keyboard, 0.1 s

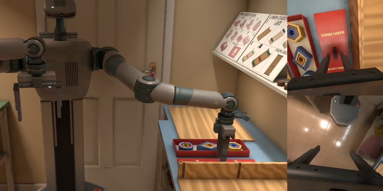R -376 420 1044, 0 100 0, 95 0 32, 128. L 365 637 1166, 1 100 0, 6 0 -100, 44. Base. Camera 694, 1 30 95, 100 -4 0

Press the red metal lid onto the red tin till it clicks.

L> f4
